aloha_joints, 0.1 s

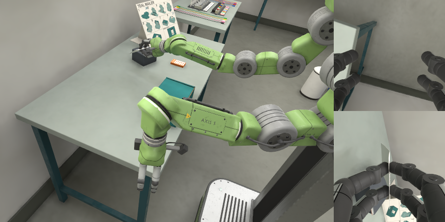R joints -2 19 39 40 -21 -48 50, 813 -261 977, 83 -33 -44, 41 -17 90, 0, tips 18 -5 146, 18 6 146, -18 6 146, -18 -6 145. L joints 28 -12 89 31 52 -137 -48, 470 398 940, 0 0 -100, -30 95 0, 83, tips 19 50 147, 18 -49 146, -18 -50 146, -18 50 147. Torso joints 719. Base. Camera 356 756 1506, 19 -74 -65, -92 -36 13
[0.480, -0.217, 1.547, 0.542, 0.901, -2.389, -0.843, 0.66, 0.019, 0.050, 0.147, 0.018, -0.049, 0.146, -0.018, -0.050, 0.146, -0.018, 0.050, 0.147, -0.040, 0.323, 0.674, 0.706, -0.371, -0.830, 0.879, 0.00, 0.018, -0.005, 0.146, 0.018, 0.006, 0.146, -0.018, 0.006, 0.146, -0.018, -0.006, 0.145, 0.719, 0.000, 0.000, 0.000]

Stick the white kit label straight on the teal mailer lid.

[0.485, -0.211, 1.540, 0.541, 0.901, -2.387, -0.849, 0.66, 0.019, 0.050, 0.147, 0.018, -0.050, 0.146, -0.018, -0.050, 0.146, -0.018, 0.050, 0.147, -0.045, 0.324, 0.674, 0.707, -0.375, -0.833, 0.883, 0.00, 0.018, 0.003, 0.142, 0.018, -0.007, 0.140, -0.018, -0.009, 0.139, -0.018, 0.005, 0.140, 0.719, 0.000, 0.000, 0.000]
